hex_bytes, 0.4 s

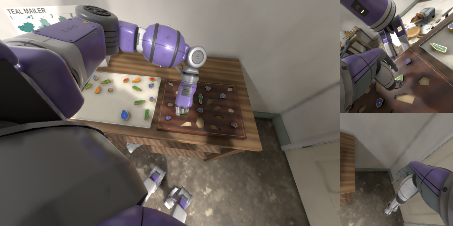R 477 176 -31, 0 100 0, 73 -1 68, 96, tips 15 -12 123, 21 106 124, 4 106 125, -13 107 122. L 46 452 262, 0 100 0, 23 0 97, 19, tips 16 -22 124, 16 -69 125, 7 -44 65, -10 -41 58. Base. Head 37 62. Camera 517, 0 88 47, 100 0 0

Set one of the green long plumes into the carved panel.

800800800800800800000800800800800800800800800800800800800BE886B7AB7F4815601BC87FF7E28037F38058047F380986780180C838800800800800800
